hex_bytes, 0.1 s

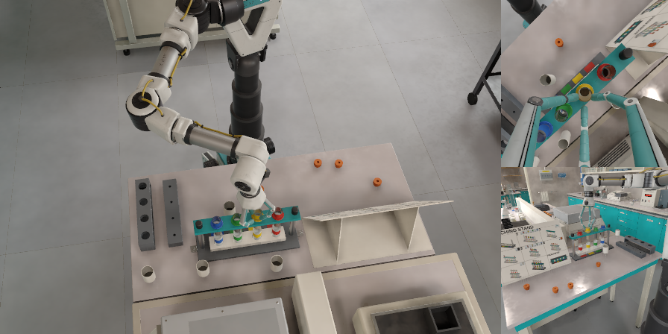R 25 1431 770, 8 99 10, 44 6 -89, 23, tips 0 -19 199, 17 11 199, -13 7 199. Base. Camera 1624, 1 83 56, 100 -1 0

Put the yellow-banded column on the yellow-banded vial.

7FD803818800800800E43800800800800800800800800800800800800
